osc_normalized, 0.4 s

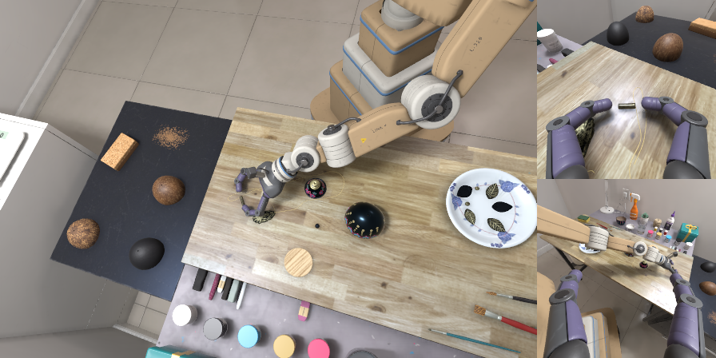R 297 67 360, 24 82 -52, 96 -27 2, 126, tips 0 -74 146, 0 74 147. L 691 257 16, 83 -14 -53, -17 -99 0, 38, tips 0 28 130, 0 -27 131. Camera 619 589 839, -2 -38 -92, -87 47 -17

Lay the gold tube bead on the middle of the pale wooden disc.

[0.000, 0.000, 0.000, 0.000, 0.000, 0.000, -1.00, 0.000, 0.000, 0.000, 0.000, 0.000, 0.000, 0.008, -0.005, -0.063, 0.000, 0.000, 0.000, 0.39, 0.000, 0.000, 0.000, 0.000, 0.000, 0.000]
